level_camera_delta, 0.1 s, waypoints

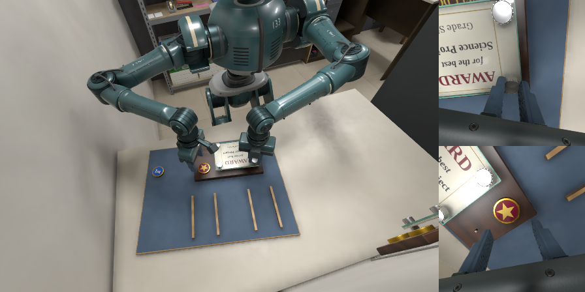R -129 599 372, 0 100 0, -28 0 -96, 57. L 79 619 381, 0 100 0, 97 0 -24, 20. Base. Camera 685, -7 81 59, 100 8 0

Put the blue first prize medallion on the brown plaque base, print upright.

R432508501499501500500 L500500500500499500480 B500500500
